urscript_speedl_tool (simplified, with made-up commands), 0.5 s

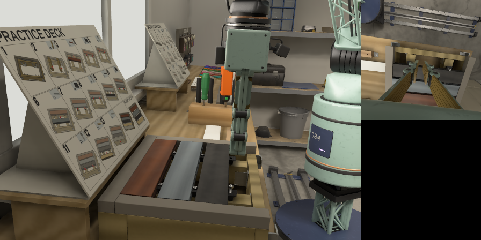R 134 255 709, -1 100 -1, -15 -2 -99, 17. Base. Camera 388, 1 28 96, 100 -3 0

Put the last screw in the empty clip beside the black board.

speedl(in_tool([0.002, -0.228, 0.012, 0.00, 0.00, 0.00]), a=5)
rq_move(230)
set_base([0.000, 0.000, 0.000])
